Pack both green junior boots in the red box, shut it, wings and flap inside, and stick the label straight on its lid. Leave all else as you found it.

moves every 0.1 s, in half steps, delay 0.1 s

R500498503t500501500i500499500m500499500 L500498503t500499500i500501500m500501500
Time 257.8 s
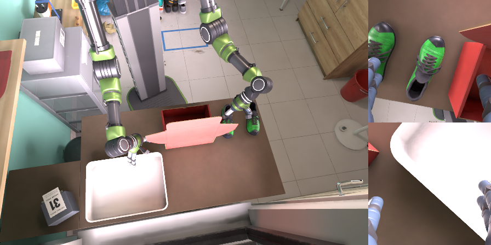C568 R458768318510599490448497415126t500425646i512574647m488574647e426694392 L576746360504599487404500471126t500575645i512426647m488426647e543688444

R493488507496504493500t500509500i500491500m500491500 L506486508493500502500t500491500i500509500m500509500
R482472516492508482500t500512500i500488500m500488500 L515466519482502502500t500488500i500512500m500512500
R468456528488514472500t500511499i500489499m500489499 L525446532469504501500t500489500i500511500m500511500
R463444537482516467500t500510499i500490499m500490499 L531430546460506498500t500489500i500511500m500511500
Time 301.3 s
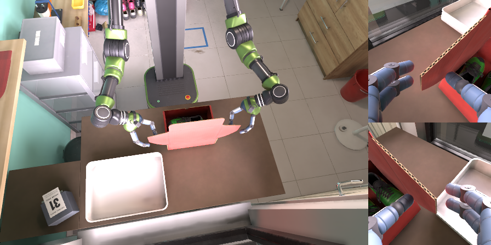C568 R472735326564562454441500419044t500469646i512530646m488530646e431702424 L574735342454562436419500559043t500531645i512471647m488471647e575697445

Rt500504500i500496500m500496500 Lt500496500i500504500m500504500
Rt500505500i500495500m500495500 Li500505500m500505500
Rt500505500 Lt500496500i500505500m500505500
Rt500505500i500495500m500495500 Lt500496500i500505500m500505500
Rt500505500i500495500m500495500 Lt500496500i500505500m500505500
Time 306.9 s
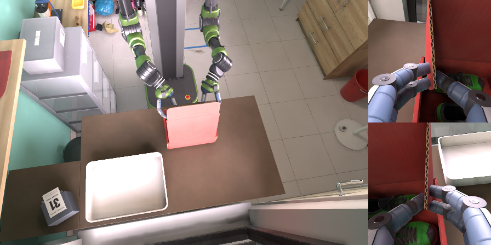C568 R491743359513553416401501485000t500490644i512506645m488505643e437728483 L546743368514553416401500484000t500511644i512494645m488495644e545728502

R493564531456498494500 L497566533456500492500
R490562526459498497500 L501562528462502491500
R488556519465498500500 L506558522466502490500
R485544510473496502500 L510546515474506490500
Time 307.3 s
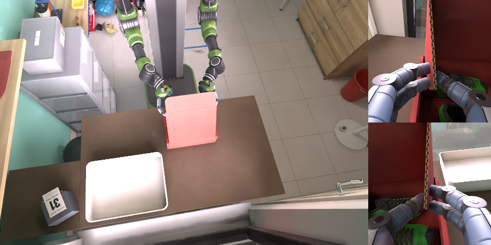C568 R490752365516529406401501484000t500490644i512506645m488505643e433728495 L545752373515529405401499484000t500511644i512495645m488495645e543728514

R483532506480494503500 L512532511483506489500i500515493
R489518503487494505500 L509518505491506492500
hold
L500506500
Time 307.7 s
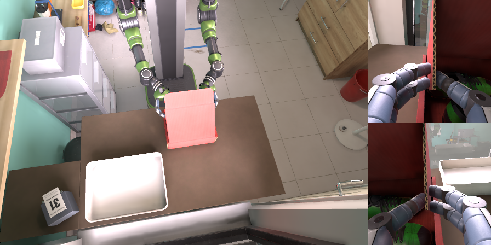C568 R487757366518516403402498482000t500490644i512505645m488506643e433728496 L547757376514516402401502487000t500510644i512495644m488495645e542728515

R500502500
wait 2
Rt500505497i500493497m500499499 Lt500482490i500520490m500506497
Rt500499500i500499500m500499500 Lt500479488i500521488m500508496
Rt500499500i500501500m500501500 Li500522488
Rt500498500i500503500m500503500
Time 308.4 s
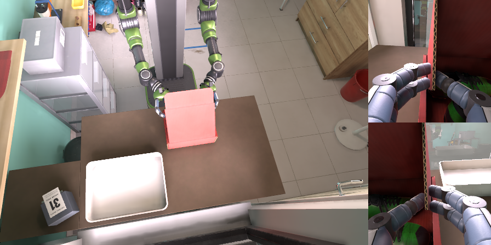C568 R487758366519515403402497481000t500489644i512506645m488506643e433728496 L547757376513515402401503487000t500510643i512495644m488495644e542728515

Rt500497500i500504500m500504500
Rt500492500i500511500m500509501 L497502500
Rt500493501i500513501m500511503
Rt500494501m500511503
